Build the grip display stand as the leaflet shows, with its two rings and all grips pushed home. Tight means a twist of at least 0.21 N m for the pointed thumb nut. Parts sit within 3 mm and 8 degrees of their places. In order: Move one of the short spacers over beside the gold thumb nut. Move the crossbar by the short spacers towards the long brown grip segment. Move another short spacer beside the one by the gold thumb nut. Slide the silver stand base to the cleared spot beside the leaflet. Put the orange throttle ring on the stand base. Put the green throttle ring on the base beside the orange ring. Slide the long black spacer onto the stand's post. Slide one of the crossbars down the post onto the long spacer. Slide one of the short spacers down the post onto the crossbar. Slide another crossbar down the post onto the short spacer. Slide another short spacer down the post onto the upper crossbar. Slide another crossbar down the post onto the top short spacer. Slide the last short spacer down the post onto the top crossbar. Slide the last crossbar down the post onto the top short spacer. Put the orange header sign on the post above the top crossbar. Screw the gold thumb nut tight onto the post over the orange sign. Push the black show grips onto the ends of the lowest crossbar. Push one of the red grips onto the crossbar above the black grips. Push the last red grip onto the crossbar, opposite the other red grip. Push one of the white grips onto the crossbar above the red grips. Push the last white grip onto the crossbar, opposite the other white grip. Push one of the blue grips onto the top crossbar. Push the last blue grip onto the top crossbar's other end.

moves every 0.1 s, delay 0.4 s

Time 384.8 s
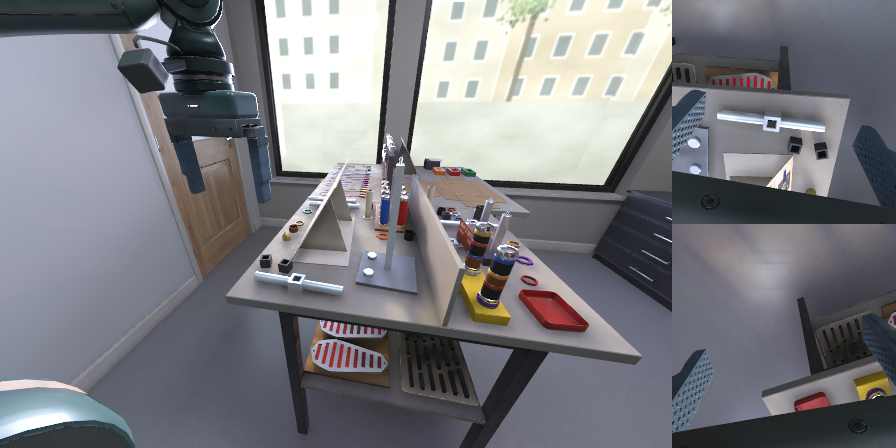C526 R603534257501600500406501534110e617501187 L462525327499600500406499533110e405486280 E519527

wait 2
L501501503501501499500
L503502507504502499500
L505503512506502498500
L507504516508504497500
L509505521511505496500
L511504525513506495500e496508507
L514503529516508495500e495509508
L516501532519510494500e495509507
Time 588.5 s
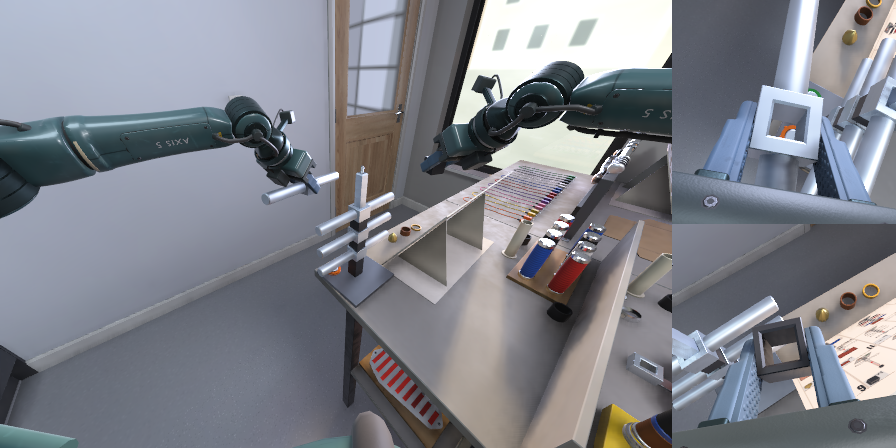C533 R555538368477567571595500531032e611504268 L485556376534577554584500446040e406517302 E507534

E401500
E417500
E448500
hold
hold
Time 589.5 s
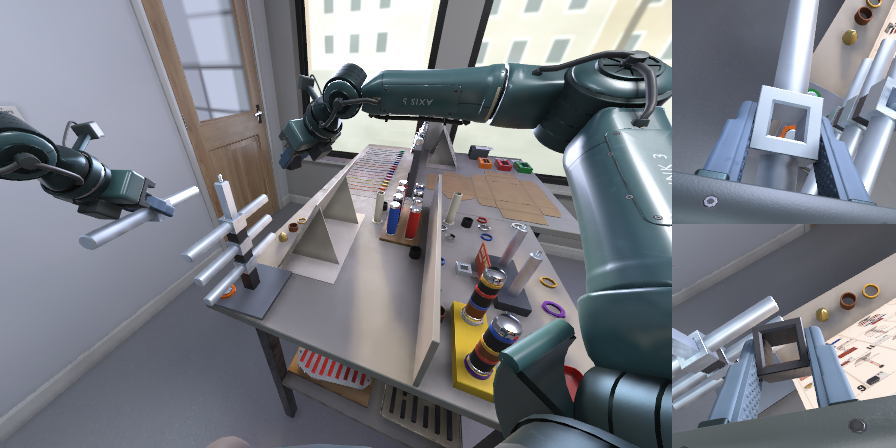C533 R475538376444567549566500575032e574504318 L411556347502577564600500497040e380517243 E477534

R483494482500488500500
R475490473500481500500
R470488467501477500500
R474491472500480501500
R482494481500486501500
R491496490500493500500
R498498497500498500500
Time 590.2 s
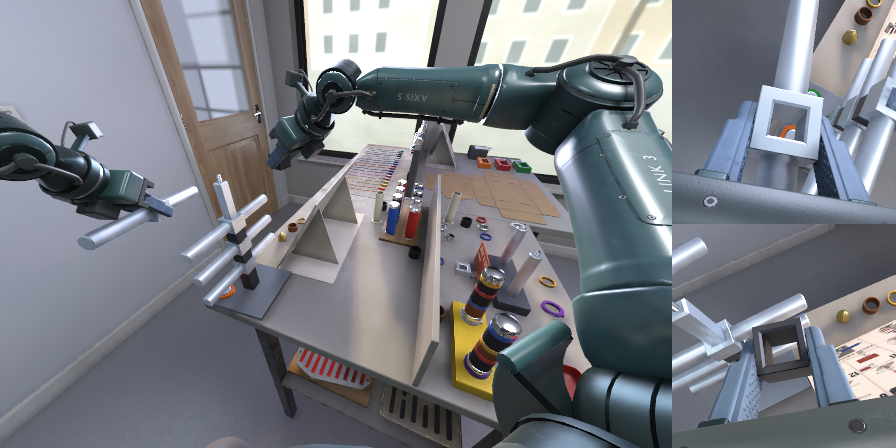C533 R468535369437567539552500585032e572505320 L410556347502577564600500497040e380517243 E477534

hold
hold
R490500499
R479500499
R468500498500500499500
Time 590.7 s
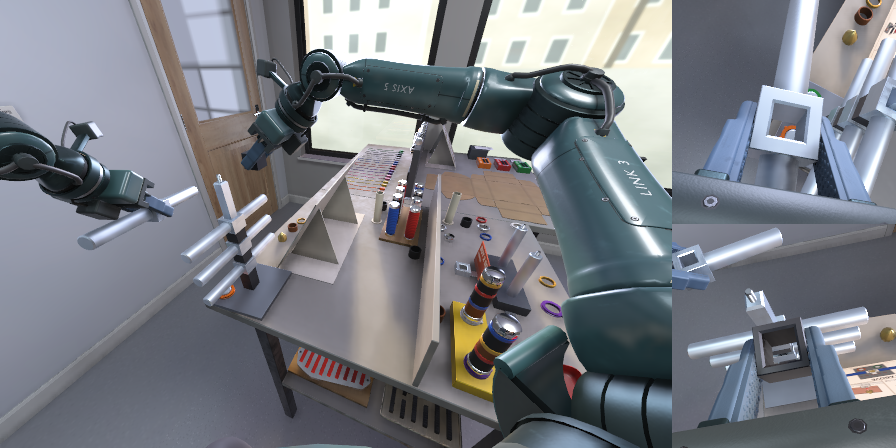C533 R459532360430567524532500595032e568508322 L410556347502577564600500497040e380517243 E477534

R464500498e463493501
R466501498
R474503499
R485508500500501499500
R494511500
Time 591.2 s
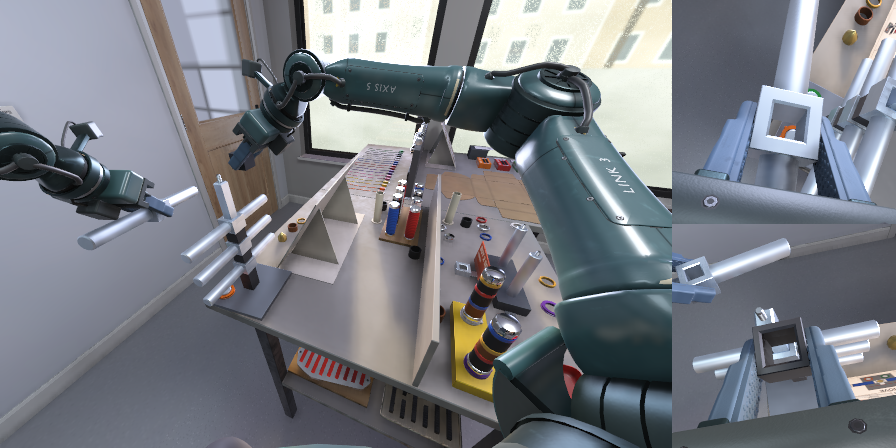C533 R451532360430567523532500595032e560507323 L410556347502577564600500497040e380517243 E477534

R499513499500500500500
R500514499
R501513500
R501511500
R501506500
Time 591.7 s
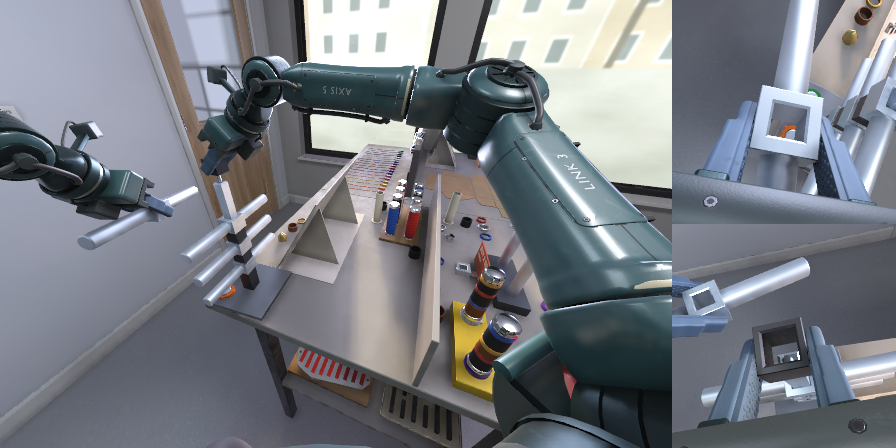C533 R439536359431568524533500594032e548506323 L410556347502577564600500497040e380517243 E477534

R500502500
hold
hold
R500510500
R500521500
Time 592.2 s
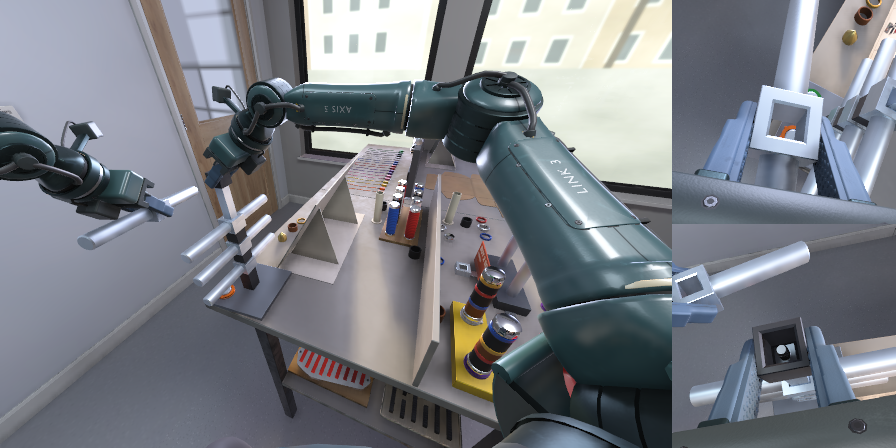C533 R439542359431568524532500595032e549508324 L410556347502577564600500497040e380517243 E477534

R500531500
R500534500501499500500
R500529500
R500519500
R500514500
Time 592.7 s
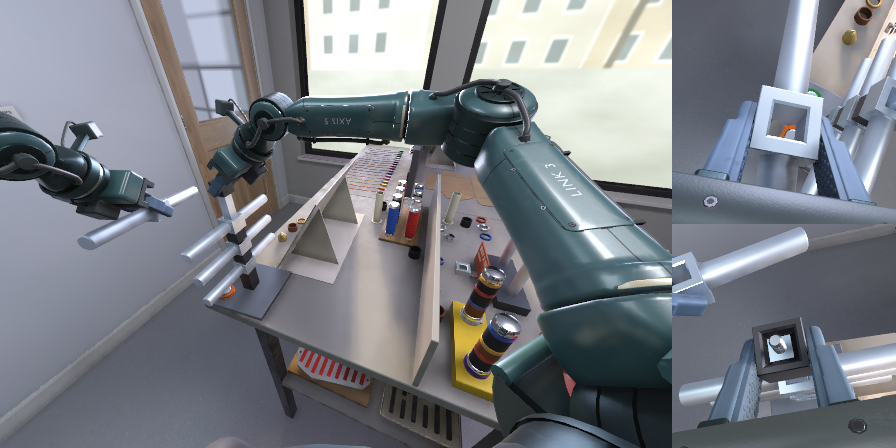C533 R439548359431568524532500595032e549510325 L410556347502577564600500497040e380517243 E477534

R501511499
R500506499
R500502500
hold
hold
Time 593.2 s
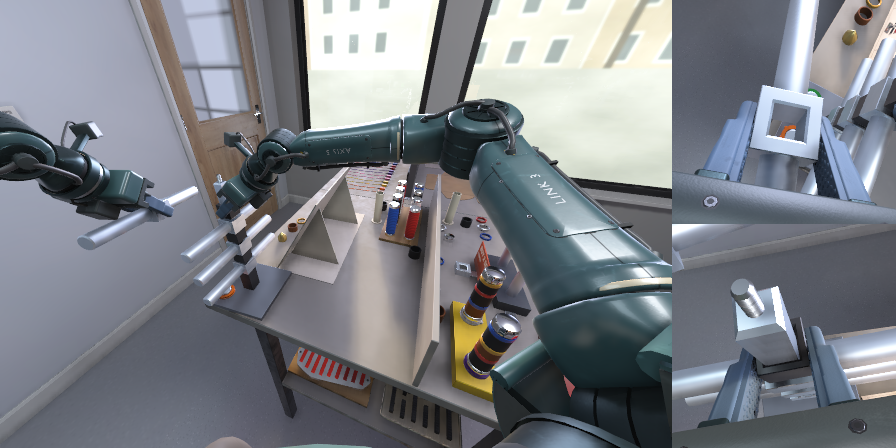C533 R439561360431568524532499595032e549515327 L410556347502577564600500497040e380517243 E477534

R500501500500500500514
L501497500
R500500501 L505489499501502500500
R502497500 L511477498502504500500
R509490496e508490497 L519464497504507500500
R518483494500501500500 L527455496505509500500
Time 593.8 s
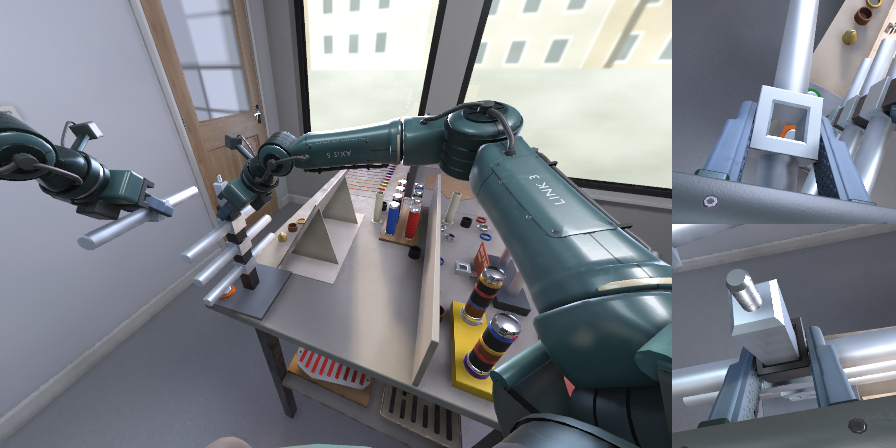C533 R439561360430568524532499595035e549516327 L410556347502577564600500497040e380517243 E477534

R530480494499505499500 L537457495505510499500
R540482494498511498500 L547467494505510499500
R552490496498520496500 L552482493505510499500
R562498498497528494500 L552492493505510499500e508492508
R566502499496532494500 L540498494503507499500e507494507
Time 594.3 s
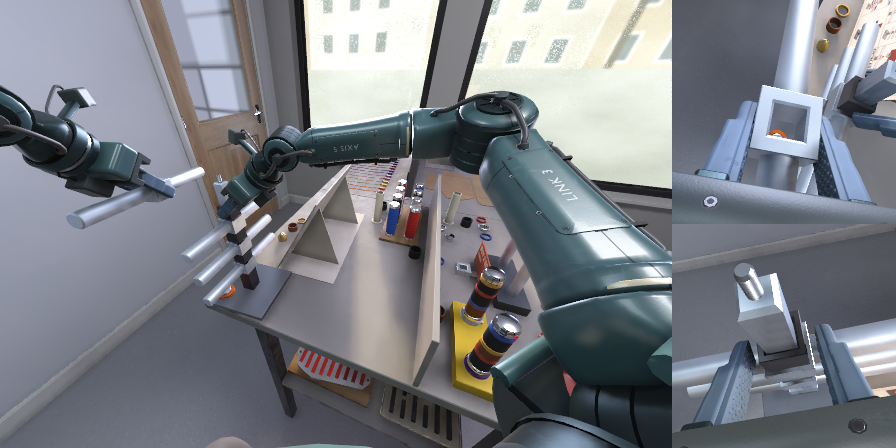C533 R443558358431568524532499595046e553512326 L418542346509574567599500487040e382513242 E477534

R567504501495533494512 L527499496502505499500e505496505
R567506504495534495500e529499488 L513499498
R567508506495534495500e529507492
R568510507494533496500e528516496
R567512509493533497500 L499499500
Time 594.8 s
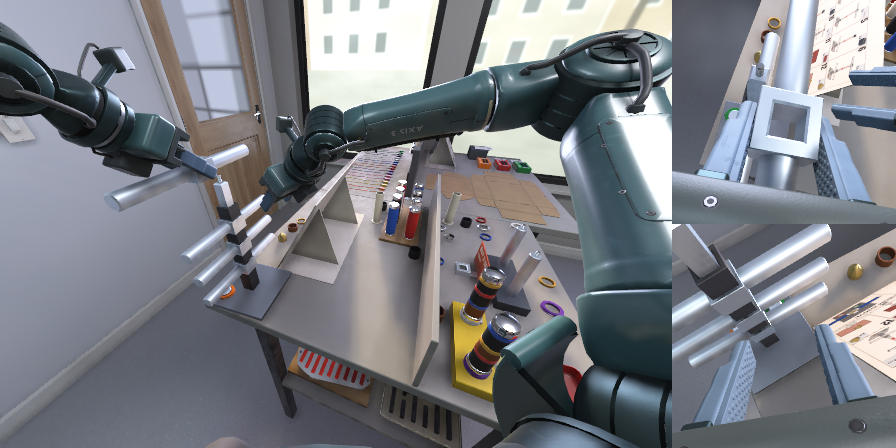C533 R472553356450573546567500574046e571499316 L444533343522568570595500470040e386508246 E477534

R566514510493534498500e524520497
R565515511493534498500e522521497
R565516512493534499500e522522496
R565516512494534500500e522524495
R564516511494534501500
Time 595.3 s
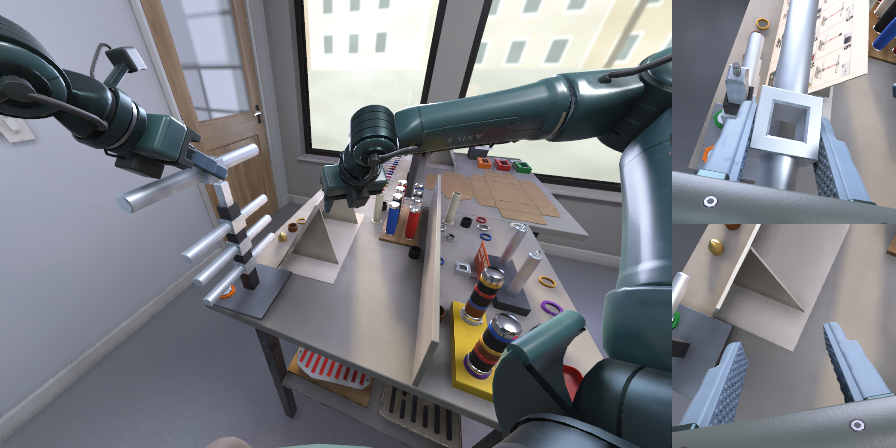C533 R509558359488581557598500521058e588503311 L447532342524567570595500468040e386508247 E477534

R563516511494533501500
R562516511494533502500
R562516510495533503500
R561517509496533504500
R560517510497533505500
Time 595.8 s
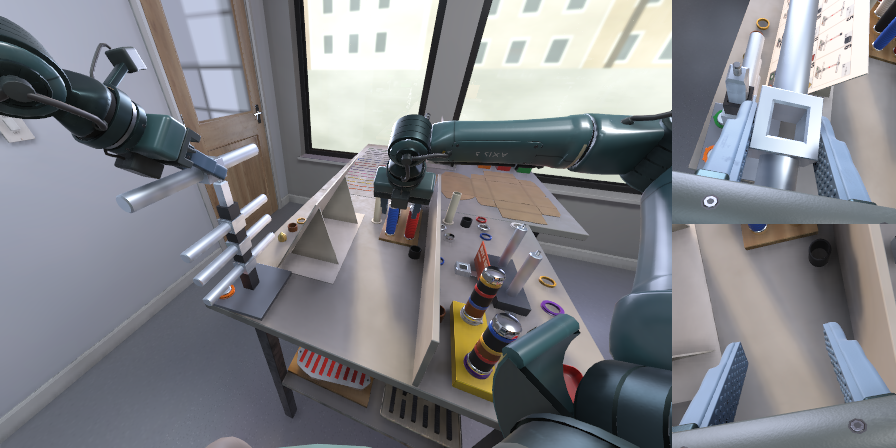C533 R544566365520588544591500458058e600515308 L447532342524567570595500468040e386508247 E477534

R558520510497533505500
R555524509498533505500
R547533507499533505500
R537541506500532505500
R524548504501531505500
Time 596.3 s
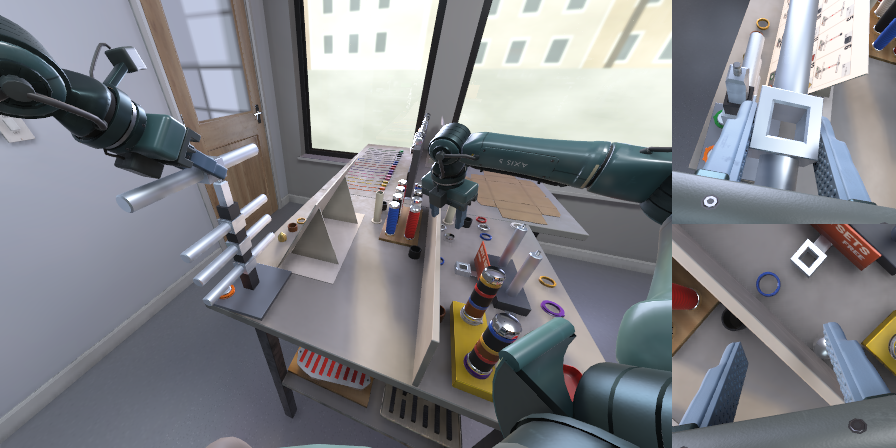C533 R577575370532593518549500413058e608525304 L447532342524567570595500468040e386508247 E477534

R513550501501530505500
R505541499501523504500
R501527500502515503500
R499513500
R499504499500502501500
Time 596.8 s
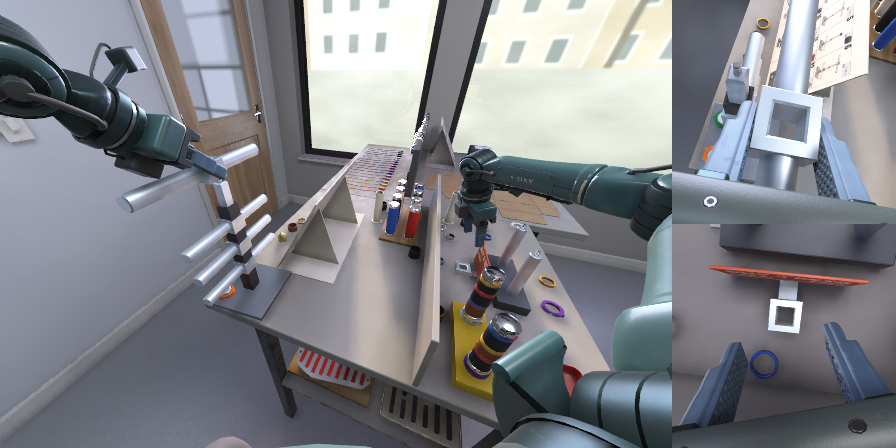C533 R600595374526597497489500401058e608531305 L447532342524567570595500468040e386508247 E477534

R500500500500500500500
hold
hold
hold
hold
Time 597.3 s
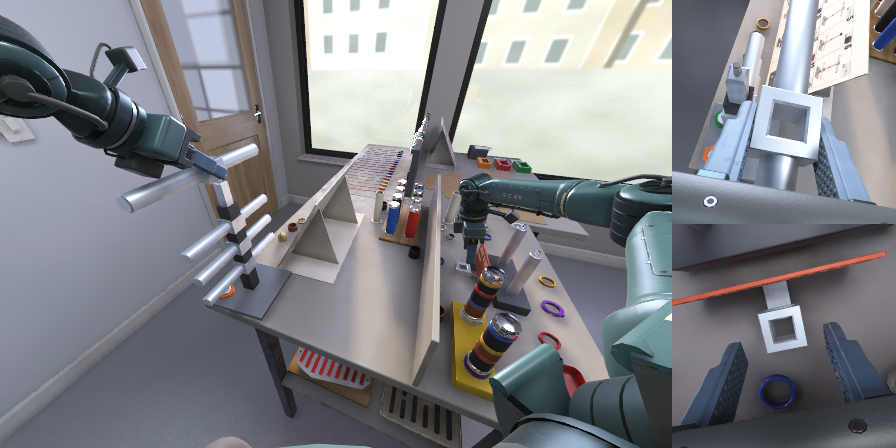C533 R601608374519598492464500407058e606534308 L447532342524567570595500468040e386508247 E477534

L501499499
hold
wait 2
R501512500500501500500 L496499510501500500500
R502524501 L492499522
R501532502 L489500532
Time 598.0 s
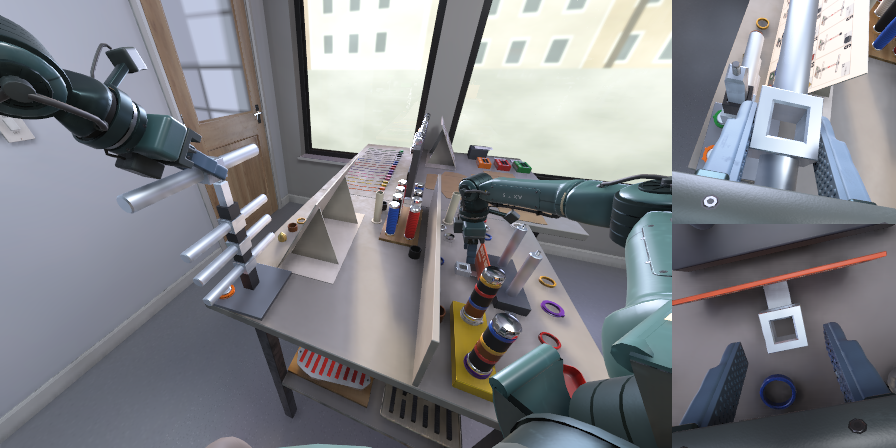C533 R601608374520598492464500407058e606534308 L447532342524567570595500468040e386508247 E477534

R500532501501500501500 L488500536
R500525499 L490502530501499500500
R500517500500500500460e497511502 L493504522502499500500e505504507
R500508500500500500460 L496508511e502504505
R500503499500500500460 L498511503e499506503
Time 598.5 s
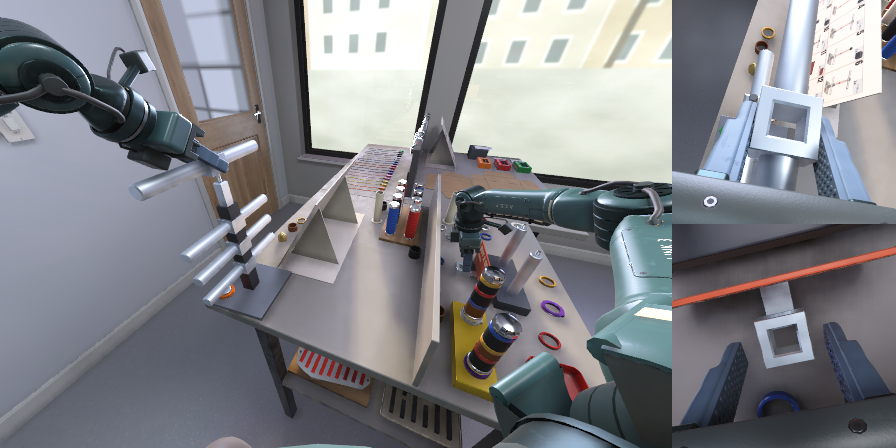C533 R602619374520598492463500407058e604537310 L444533353524567570595500468040e389509251 E477534

R500500499500500500460 L500513500e498506501
R500500499500500500460 L500514500e498505500
L500513500
L500511499
L500506499
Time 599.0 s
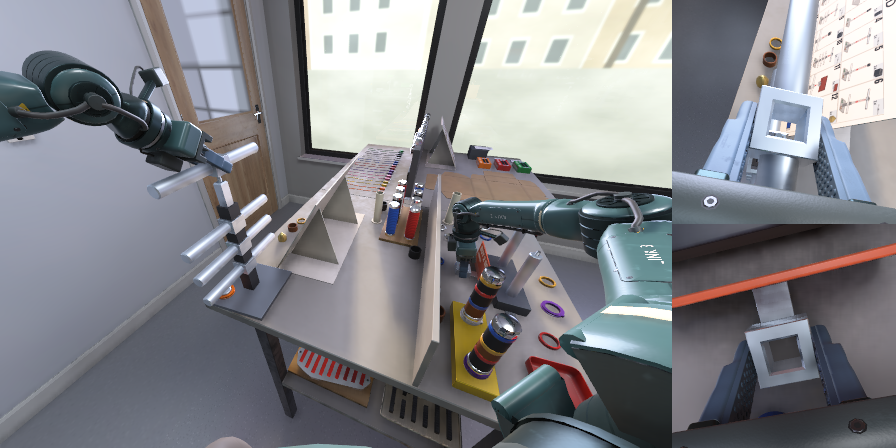C533 R602626374519598492463500407040e603541311 L441538361523566571595501469040e392513257 E477534

hold
L501500500
hold
R500498500 L500500500
R500488501 L500509500500500499500
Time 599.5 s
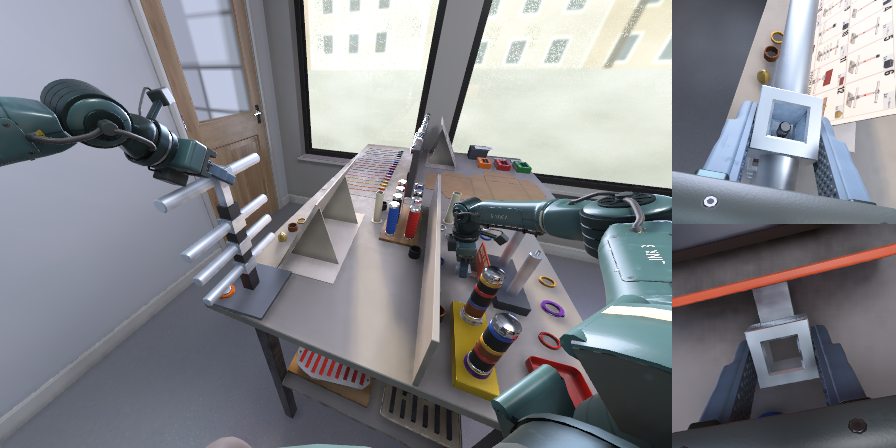C533 R602625374519598492463500407040e603541311 L441544361523566571595501469040e391515257 E477534

R500475501500499500500 L499518500
R500461501500493500500 L499521500
R500451501500485500500 L500517500500500500500
R498447501500476500500 L500514500
R494448501499469500500 L500511500
R487451498499467500500 L500506500
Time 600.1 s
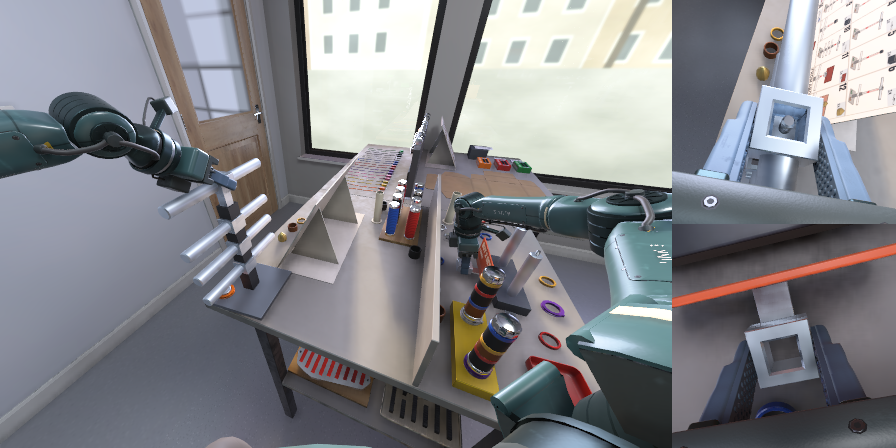C533 R602620374519598493464500407040e604539310 L441548361524566571595500469040e390517257 E477534

R478455495500467500500
R469460491500467500500
R461467489500467500500
R456473487499467500500e500493499
R453477485499467500500e498490501
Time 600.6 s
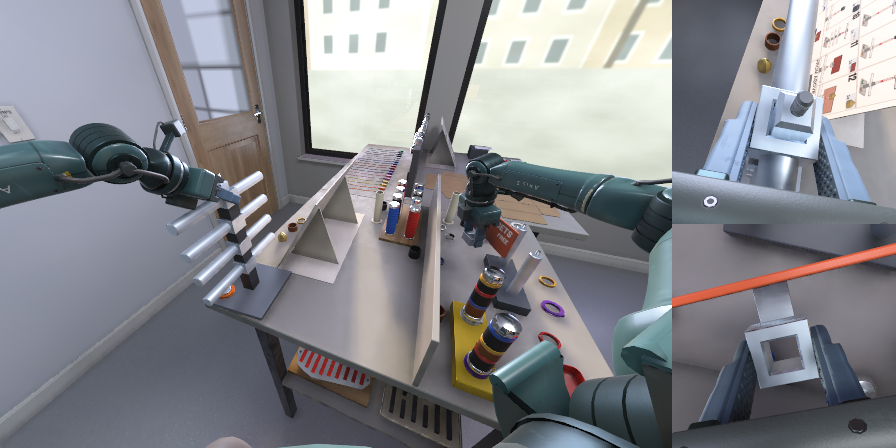C533 R599593374520598502510500400040e611534302 L441555361524566571595500469040e389520258 E477534

R451479484500467501500
R451481484500467501500
R451482484499467500500
R450482484499467500500
R449482484500467501500
